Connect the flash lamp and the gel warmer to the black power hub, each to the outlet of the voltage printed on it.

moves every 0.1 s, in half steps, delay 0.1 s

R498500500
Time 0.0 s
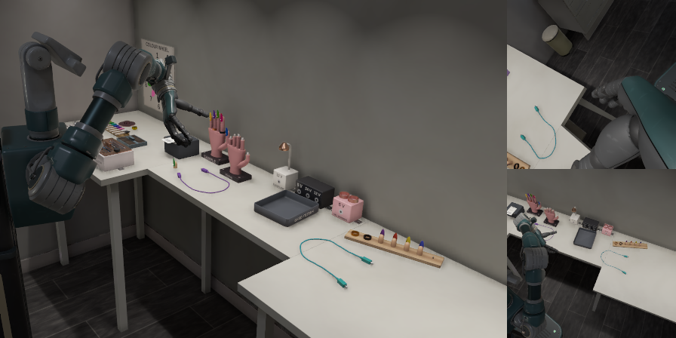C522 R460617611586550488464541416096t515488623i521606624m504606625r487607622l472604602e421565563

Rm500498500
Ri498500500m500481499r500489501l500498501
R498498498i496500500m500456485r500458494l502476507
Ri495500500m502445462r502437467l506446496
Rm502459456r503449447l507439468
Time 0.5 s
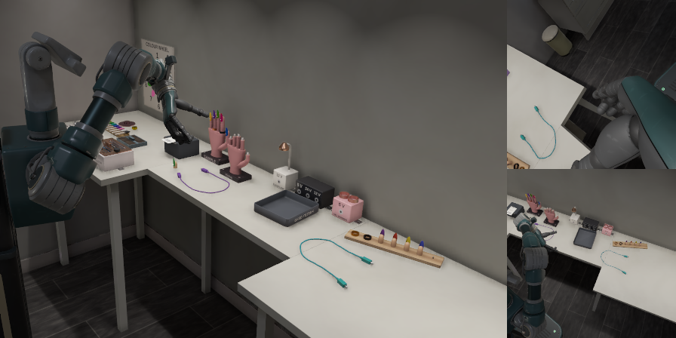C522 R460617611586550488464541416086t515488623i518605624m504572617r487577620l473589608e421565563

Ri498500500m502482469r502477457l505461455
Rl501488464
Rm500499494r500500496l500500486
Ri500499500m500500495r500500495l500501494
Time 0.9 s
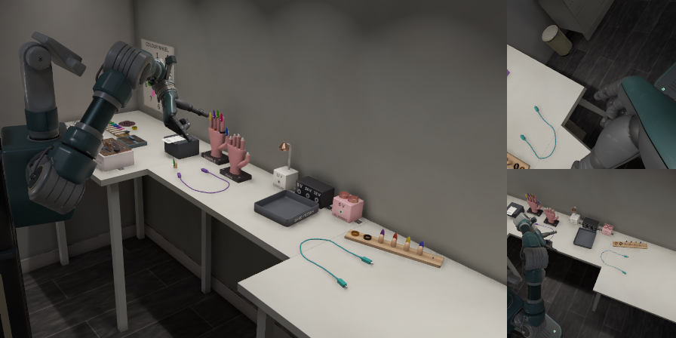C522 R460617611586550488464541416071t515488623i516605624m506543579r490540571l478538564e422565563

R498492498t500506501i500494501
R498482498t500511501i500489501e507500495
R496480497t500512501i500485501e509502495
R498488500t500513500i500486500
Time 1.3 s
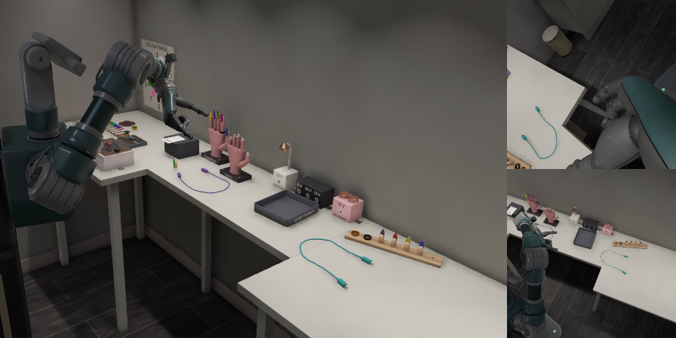C522 R460615611586550488464541416059t515496624i516596625m506544574r490540567l478539560e422565563

R498496500t500513500i500487500
Rt500513500i500487500
Rt500513500i500488500
Rt500511500i500488500
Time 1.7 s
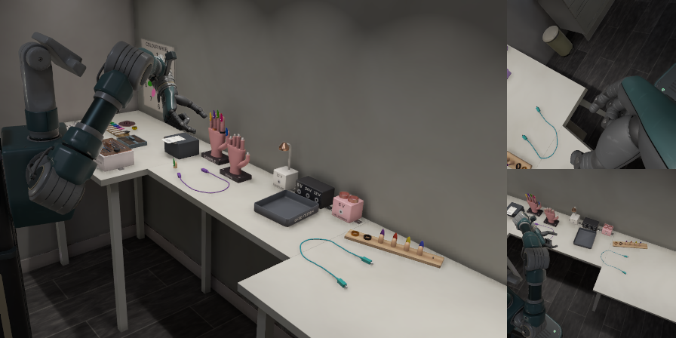C522 R460614611586550488464541416032t515513624i516577625m506544574r490540566l478539560e422565562

Rt500510500i500495500
Rt500508500i500496500
Rt500501499i500496499l501500499
R496500497t501510498i501485497m500500498r500501498l501501498
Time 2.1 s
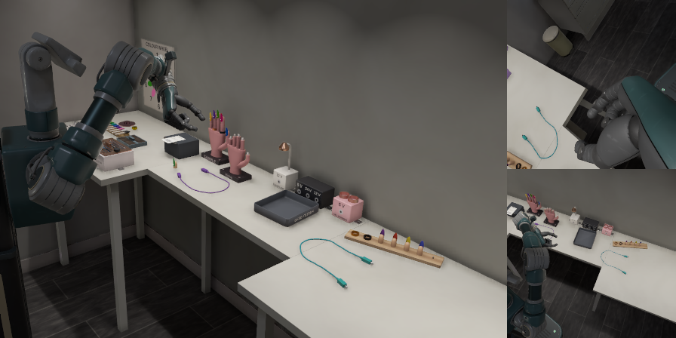C522 R460614611586550488464541416018t515523624i516570625m506543574r490540566l478539560e422565562

Rt500501500i499499500m500500501r500501500l501500500
Rt501511498i501493498m500500499r500501498l500500499
R498498500t499497501i499507502m500500501r500500501l500500501
Ri499505501
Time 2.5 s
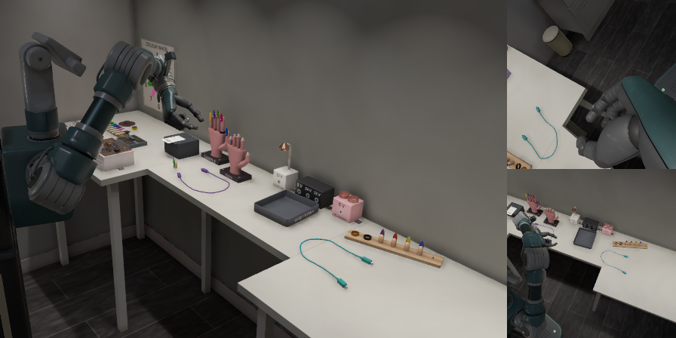C522 R460615611586550488464541416008t516530623i516563624m506543573r490541565l479539559e422565562

R498492500e502494500
R498484498e502486500
R498472498e502474500
R498464498e502464500
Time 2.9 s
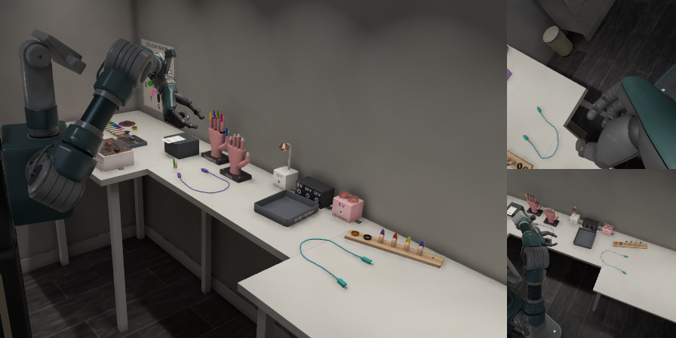C522 R460612611586550488464541416016t515525624i515569625m506543574r490540566l479539560e422563562

R498454500e502456502
R498446500e500452500
R496442499e498452500
R496446497e500454500
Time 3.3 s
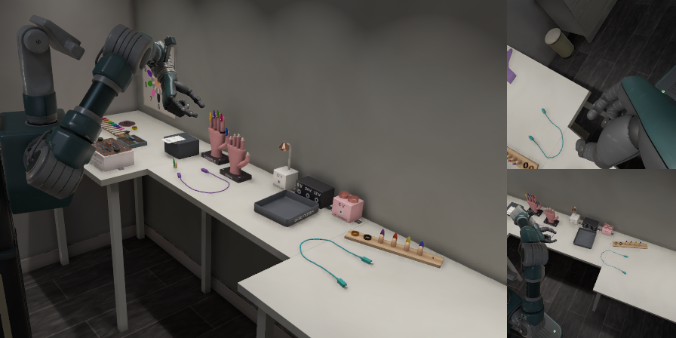C522 R460602611586550488464541416016t515525624i515569625m506543574r490540566l479539560e422555562

R498452498e502456500
R498456498e502456502
R498454500e502456502
R498454500e500456502
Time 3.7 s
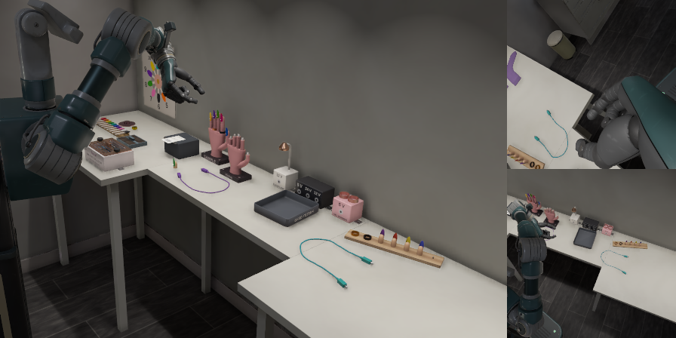C522 R460593611586550488464541416016t515525624i515569625m506543574r490540566l479539560e422545562

R498456500e502458502
R498456498e502458500
R496456497e502458500
R496454497e500458500
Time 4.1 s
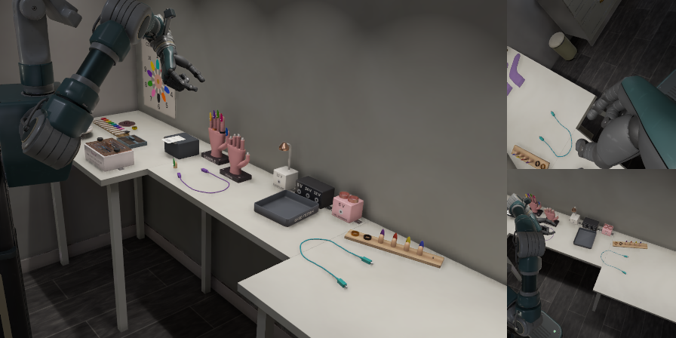C522 R460582611586550488464541416016t515525624i515569625m506543574r490540566l479539560e422534562

R496458499e500460502
R498460500e502460502
R498460500e502458502
R498454498e502456500
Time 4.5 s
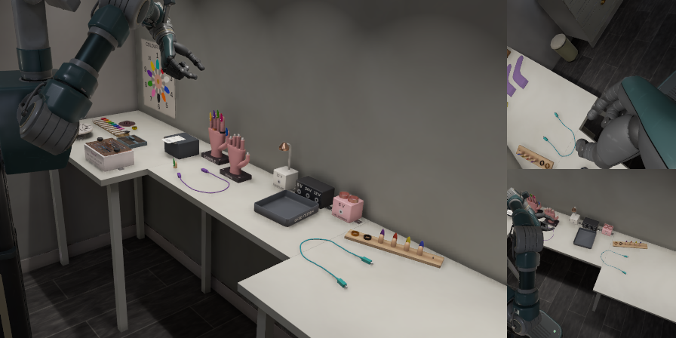C522 R460575611586550488464541416016t515525624i515569625m506543574r490540566l479539560e422528562

R498452498e502456500
R498454498e502456500
R498456500e502456502
R498456500e502456502
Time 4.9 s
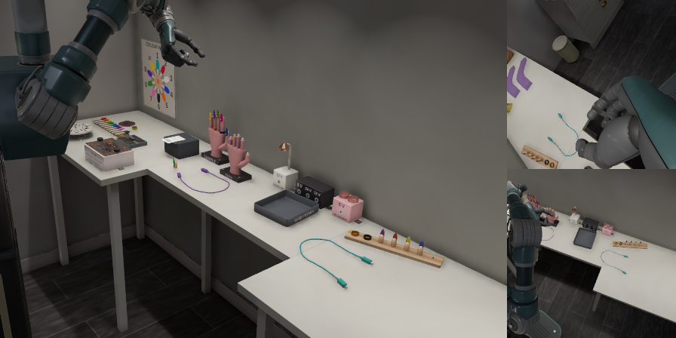C522 R460566611586550488464541416016t515525624i515569625m506543574r490540566l479539560e422519562

R496458499e502456502
R496464497e504458503
R496476497e504470503
R498486498e502486502
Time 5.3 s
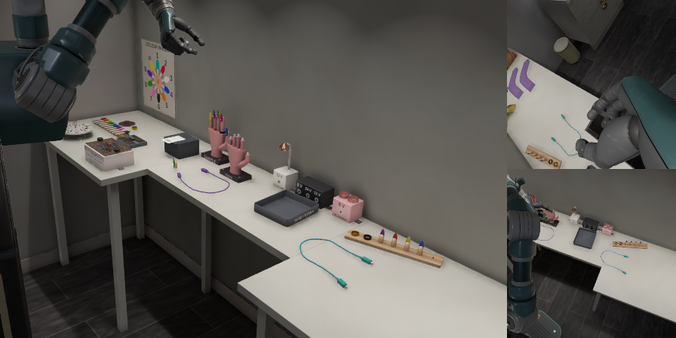C522 R459558611586550488464541416016t515525624i515569625m506543574r490540566l479539560e422509562

hold
hold
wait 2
R498500500
R498504500502500502500
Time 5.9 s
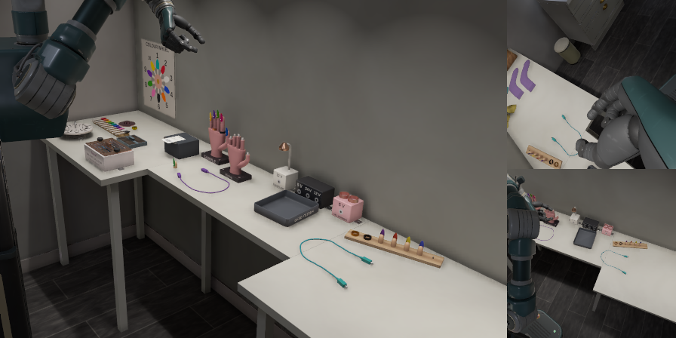C522 R460557611586550488464541416016t515525624i515569625m506543574r490540566l479539560e422507562

R498514500501498506500
R498524498502498512500
R498534498501496518500
R498544498502496525500
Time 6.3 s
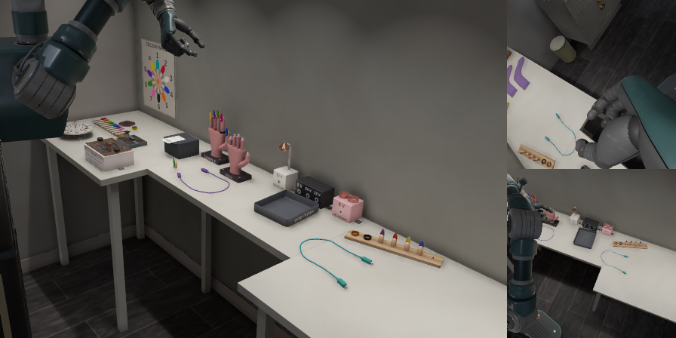C522 R460562611582557490462539416016t515525624i515569625m506543574r490540566l479539560e426509562

R494554499504496529500
R490562498505496533500
R486570500506494537500
R482576499507494544500
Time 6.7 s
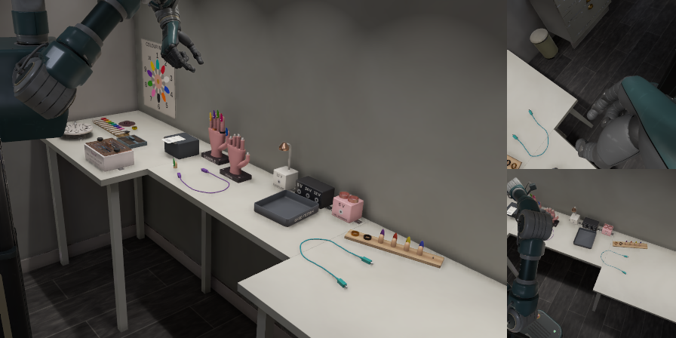C522 R458575611567574494457532415016t515525624i515569625m506543574r490540566l479539560e434514560

R476582498511496548500
R470586497512498553500e559546483
R460588496514498555500
R452588494513498559500
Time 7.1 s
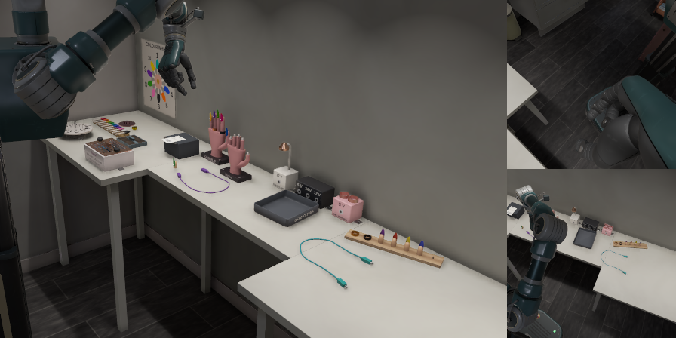C522 R453591612542591501451523416016t515525624i515569625m506543574r490540566l479539560e443520558

R444586495517500561500
R438582496518504566500
R432574497520508568500
R428568497520512568500
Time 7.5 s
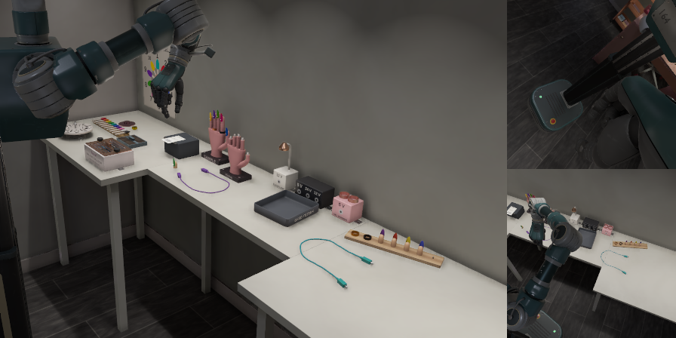C522 R438610611493599513442507419016t515525624i515569625m506543574r490540566l479539560e459539551

R426558496522516568500
R426550496522520568500e546604453
R429540499522524568500
R435532500522528568500
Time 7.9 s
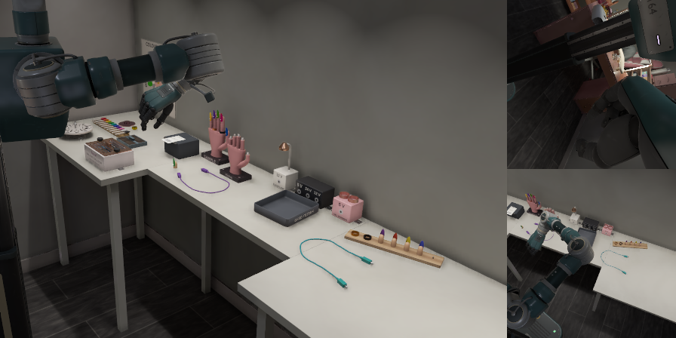C522 R422620611453582531432488427016t515525624i515569625m506543574r490540566l479539560e469559541

R443526501520534568500
R451520500516538567500
R458514499514542567500
R464506500512542567500
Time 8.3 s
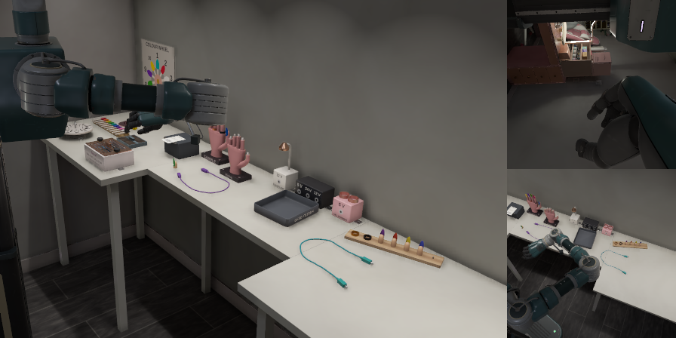C522 R411623612432549554427462443016t515525624i515569625m506543574r490540566l479539560e472584527

R467492503511542569500e477612428
R471472505513542573500e466606436
R478448509513540581500e456604442
R492430511517538586500e449602453
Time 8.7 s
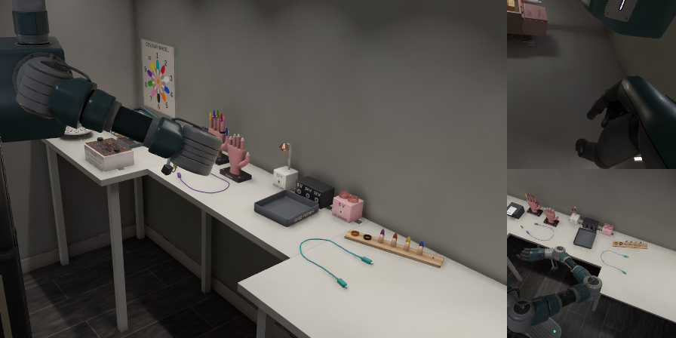C522 R406616614436509576441431458016t515525624i515569625m506543574r490540566l479539560e465606513

R512420512520538588500e443596467
R535418510520538588500e439586474
R556428507518538588500e438578480
R572446503515540585500e438572484
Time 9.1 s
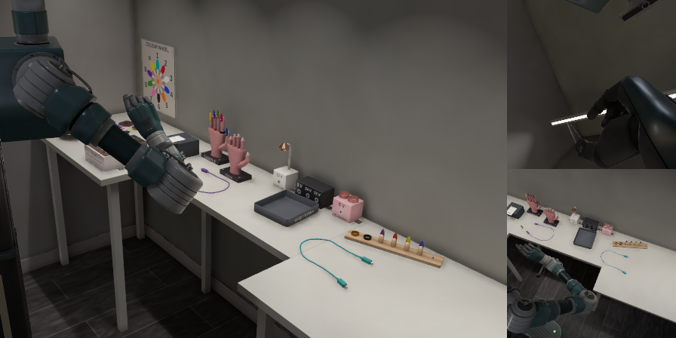C522 R412601616460471587474413459016t515525624i515569625m506543574r490540566l479539560e457620508

R585466499511542583500e435568486
R592490496505542582500e431562485
R593514490499542581500e429558487
R589536486494540578500e428552484
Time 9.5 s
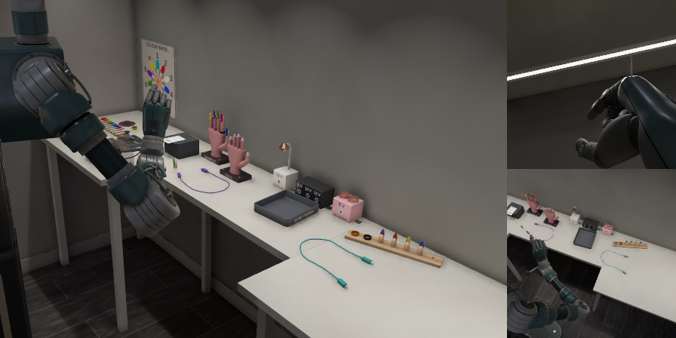C522 R434596615514458590519412456016t515525624i515569625m506543574r490540566l479539560e441636504

R584558483488538575500e428548484
R572576479486534575500e428542484
R558590477482532572500e428536484
R544600477479528570500e430532485
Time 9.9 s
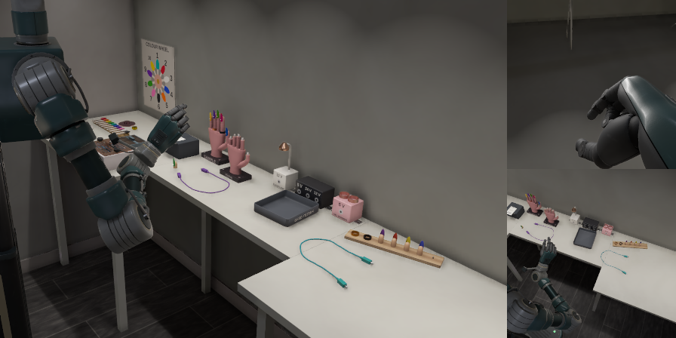C522 R450609611547480586548424456016t515525624i515569625m506543574r490540566l479539560e430643501

R530606474477524565500
R515608472478520563500
R500608472478514561500
R488604472479510557500
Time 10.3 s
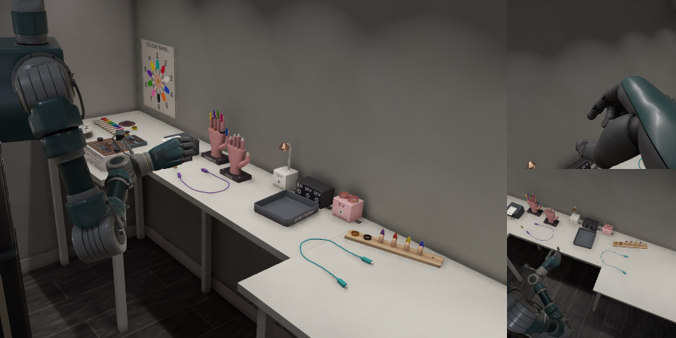C522 R456635605559522577574448458016t515525624i515569625m506543574r490540566l479539560e413649497

R478600472477508553500
R470592475480506549500e443508487
R463584478481504546500e443506487
R459574479483502542500e449504488
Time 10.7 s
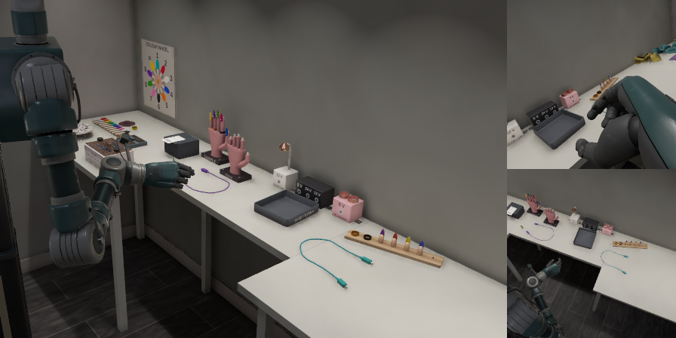C522 R451655599549552570587471461016t515525624i515569625m506543574r490540566l479539560e402651494

R458564481486500538500e459504487
R460554482489498533500e463502488
R462546484489498529500e467500489
R466538486492498525500e473500492
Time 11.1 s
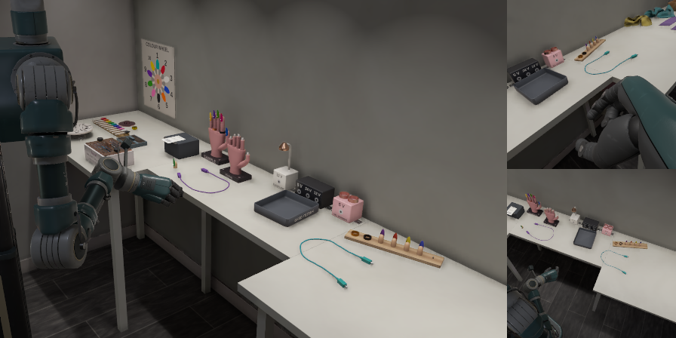C522 R443668595534568565592489463016t515525624i515569625m506543574r490540566l479539560e394651491

R469530491493498521500e479500495
R475524492496498515500e483500495
R483516495496498512500e488498496
R488510498
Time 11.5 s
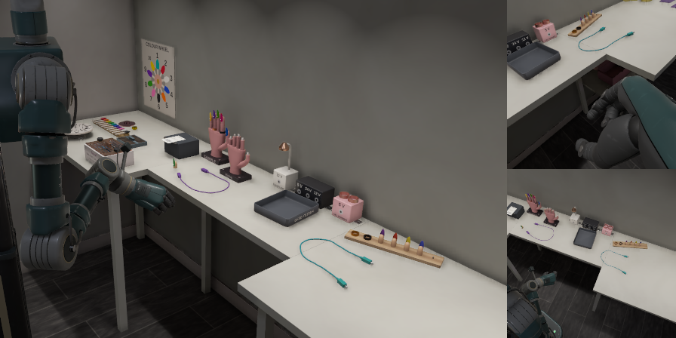C522 R437673593525574563594499465016t515525624i515569625m506543574r490540566l479539560e390651490

hold
hold
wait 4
R499500504
hold
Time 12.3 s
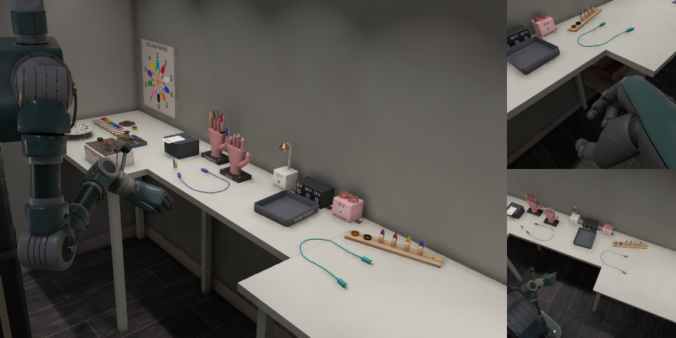C522 R437674593524574563594500465016t515525624i515569625m506543574r490540566l479539560e390651490

hold
hold
B501500501
B506500506
B513501513
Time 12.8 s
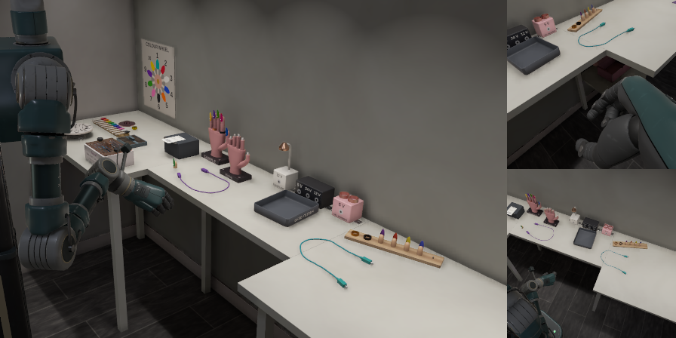C522 R437674594524574563594500465016t515525624i515569625m506543574r490540566l479539560e391651491

B523501522
B531502530
B539502538
B545503545
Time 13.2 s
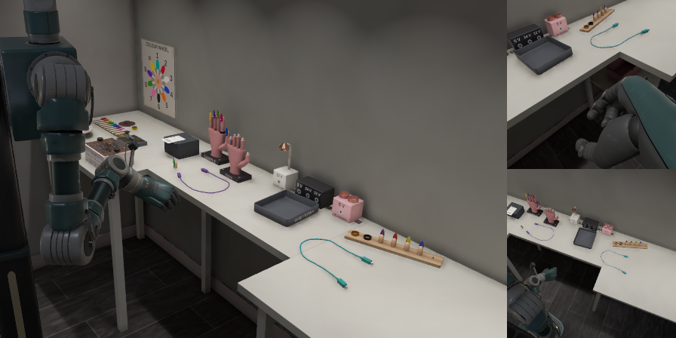C522 R443674605519574565596500473016t515525624i515569625m506543574r490540566l479539560e405651499

B550504550
B555505555
B558506558
B561506561
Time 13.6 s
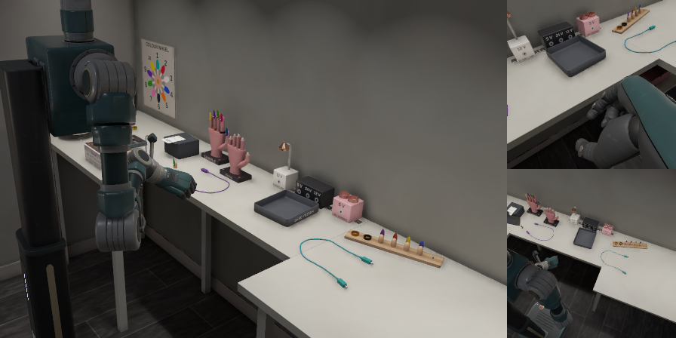C522 R452674628509574567599500487016t515525624i515569625m506543574r490540566l479539560e430651517

B563506563
B563505563
B562505562
R498500500 B560505560
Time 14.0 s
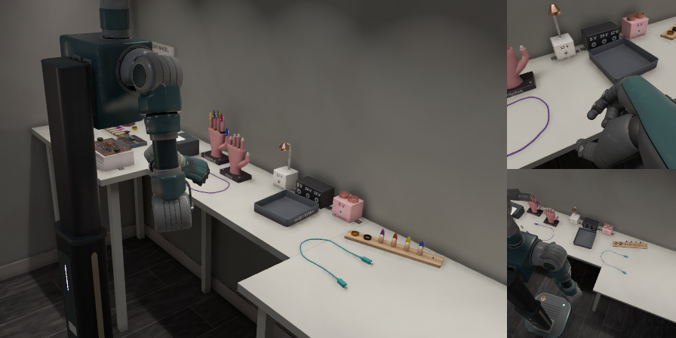C522 R459674656497574567600500505016t515525624i515569625m506543574r490540566l479539560e456651543

B557505557
B553505553
B547504547
B541503541
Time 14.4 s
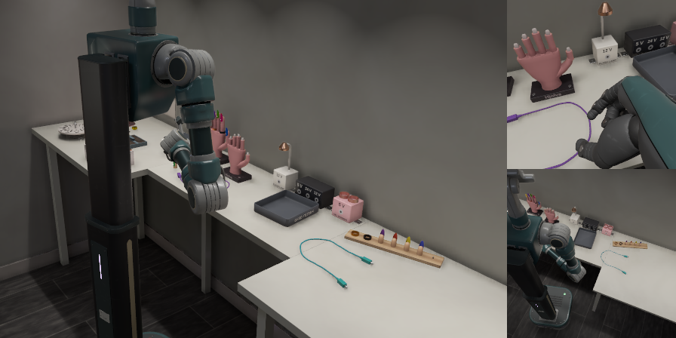C522 R460674681487574566598500520016t515525624i515569625m506543574r490540566l479539560e475651569

B534502534
B527502527
B518501519
B510500510
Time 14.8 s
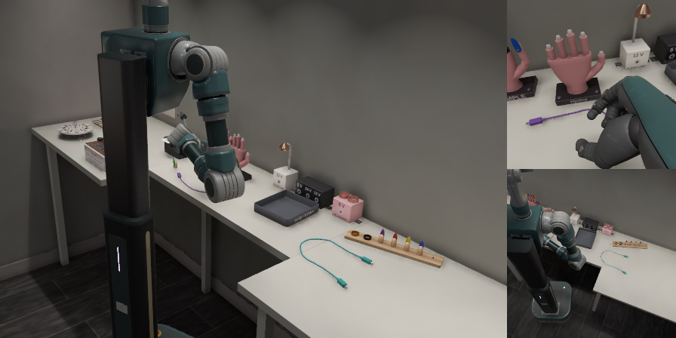C522 R459674695481574564596500528016t515525624i515569625m506543574r490540566l479539560e483651584

hold
hold
hold
hold
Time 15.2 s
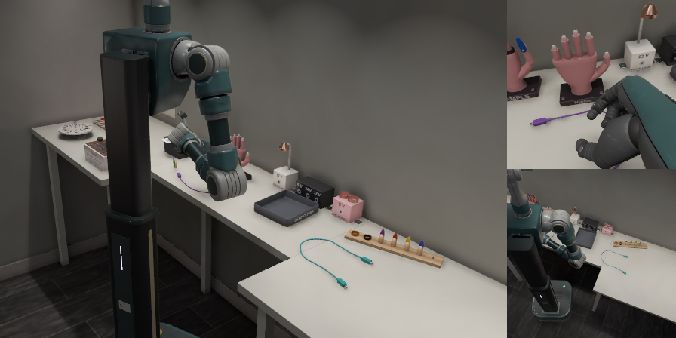C522 R459674695481574564596500528016t515525624i515569625m506543574r490540566l479539560e483651584

hold
hold
hold
hold
R499506508
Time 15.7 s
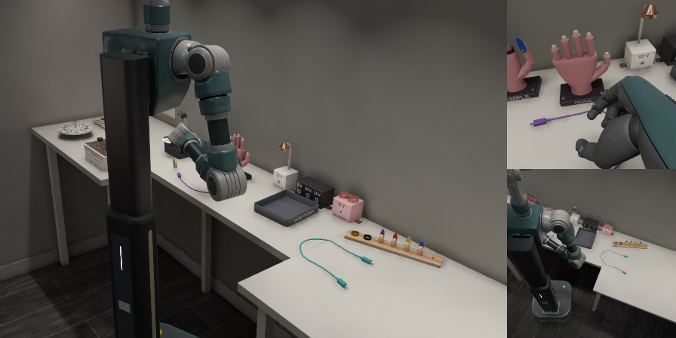C522 R459674695481574564596500529016t515525624i515569625m506543574r490540566l479539560e483651585

R499512516
R501522533500498500500
R501532545
R503540555500496500500
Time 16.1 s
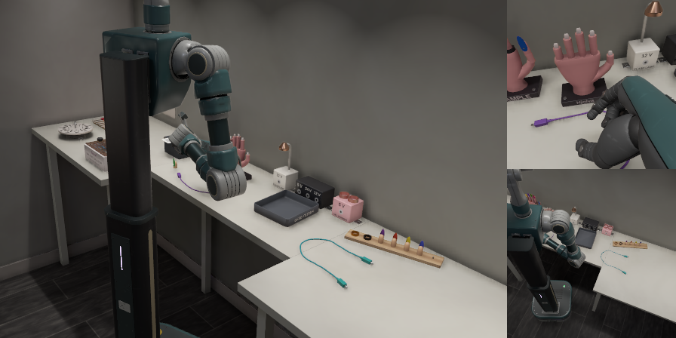C522 R459676698481574564596500529016t515525624i515569625m506543574r490540566l479539560e483652587

R503544557
R503544559500496500500
R503544559498496500500
R503540557498496500500
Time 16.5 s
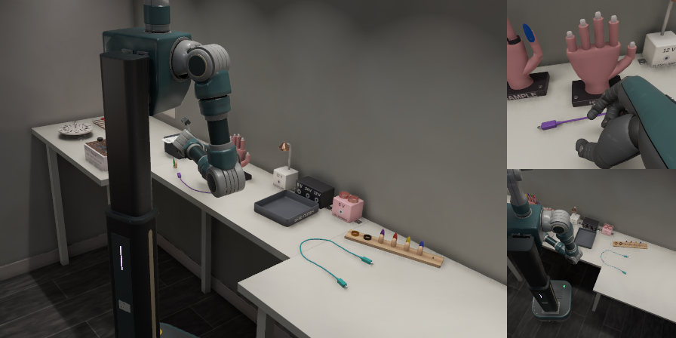C522 R460686711479574564595500532016t515525624i515569625m506543574r490540566l479539560e482653599

R502536551
R500528536500498500500
R500516524
R500508510
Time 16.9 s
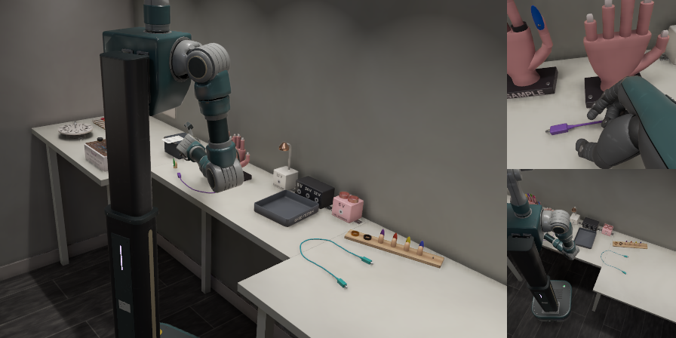C522 R461693721478575563594500533016t515525624i515569625m506543574r490540566l479539560e481653606

hold
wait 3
R496498499
R496498497
hold
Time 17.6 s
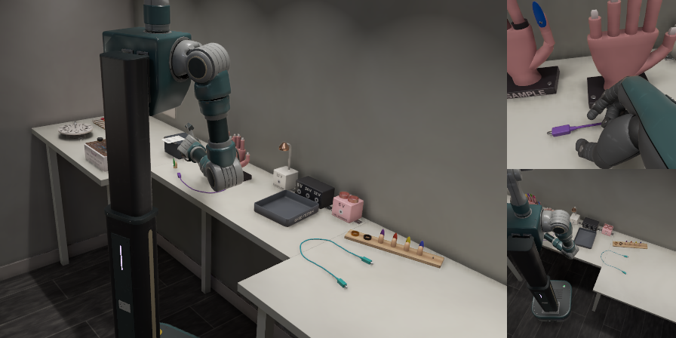C522 R461693722478575563594500533016t515525624i515569625m506543574r490540566l479539560e481653607

R496500497
hold
hold
R497504508500492500500
R495508517500484500500
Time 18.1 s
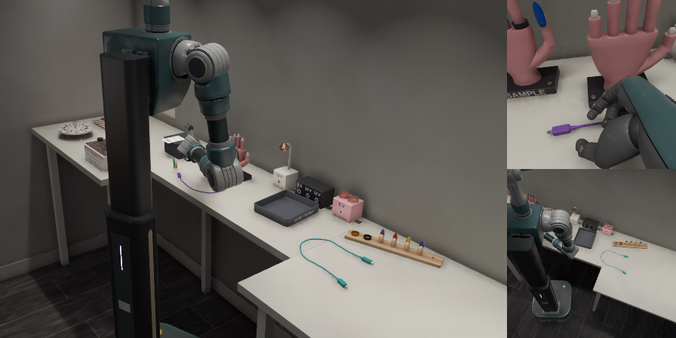C522 R461693722478575563594500534016t515525624i515569625m506543574r490540566l479539560e481653607

R498512528500474500500
R497516534500466500500
R496518538500464500500
R494520536500468500500
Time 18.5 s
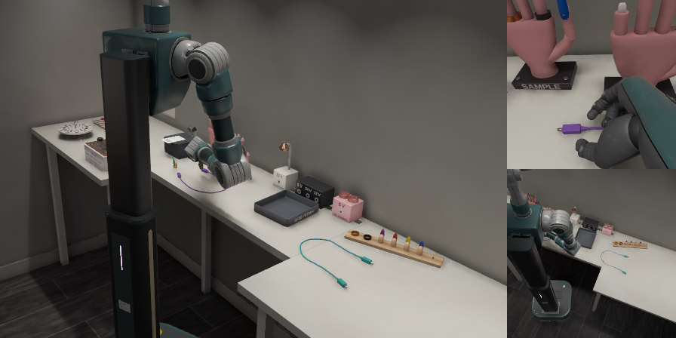C522 R460696728466575557586500551016t515525624i515569625m506543574r490540566l479539560e487652610

R492522527500478500500
R490526515500488500500
R491522507
R493516503
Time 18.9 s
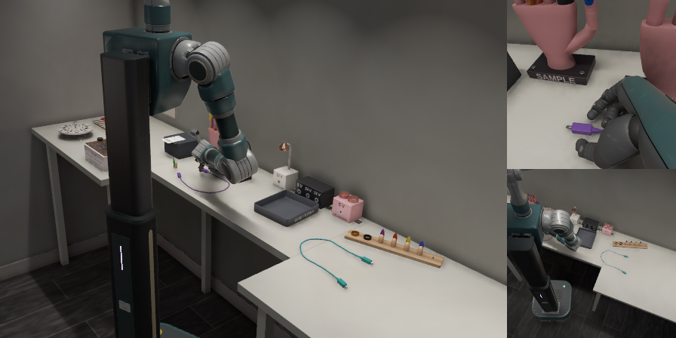C522 R458701732458575552578500562016t515525624i515569625m506543574r490540566l479539560e492650616

R496508501
hold
R498502500500500500500
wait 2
Rt500505500i500496500
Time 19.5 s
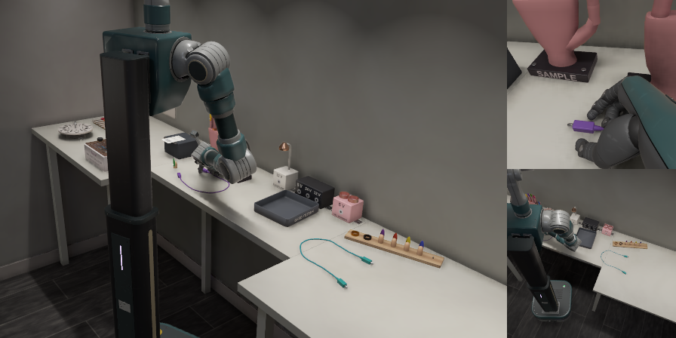C522 R458702733458574552578500562016t515525624i515569625m506543574r490540566l479539560e491650617

hold
Rt500505500i500496500
Rt500504500i500495500
Rt499504500i500495500
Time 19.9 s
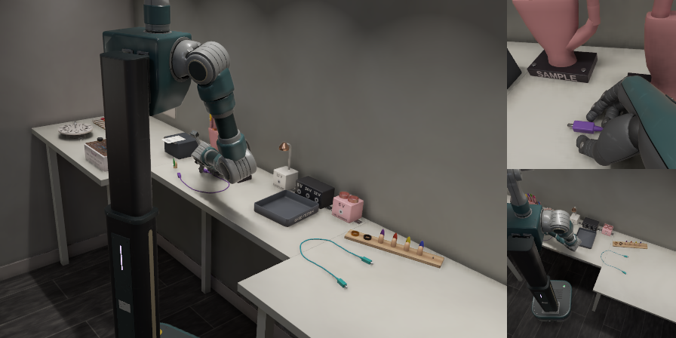C522 R458702733458574552578500562009t516530624i515565626m506543574r490540566l479539560e491650617

Rt499504500i500495500
Rt499504500i500494500
Rt499505500i500494500
Rt499505500i500494500
